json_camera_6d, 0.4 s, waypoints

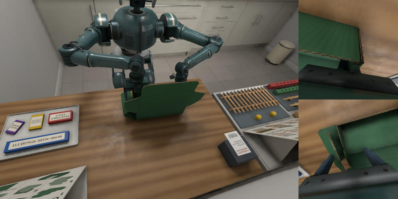R -70 -9 778, -8 70 71, 98 -10 20, 95. L 182 10 906, 0 89 46, 97 -11 22, 10. Base. Camera 712, 10 -63 -77
{"right": {"position": [-0.070, -0.009, 0.778], "rotation": [-0.208, -0.706, 0.677, 0.975, -0.096, 0.199], "gripper": 0.095}, "left": {"position": [0.182, 0.010, 0.906], "rotation": [-0.248, -0.451, 0.858, 0.969, -0.113, 0.220], "gripper": 0.010}, "base": [0.000, 0.000, 0.000]}

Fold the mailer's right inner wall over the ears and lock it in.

{"right": {"position": [-0.081, -0.035, 0.747], "rotation": [-0.209, -0.754, 0.623, 0.975, -0.111, 0.193], "gripper": 0.105}, "left": {"position": [0.182, 0.013, 0.908], "rotation": [-0.248, -0.442, 0.862, 0.969, -0.115, 0.220], "gripper": 0.009}, "base": [0.000, 0.000, 0.000]}
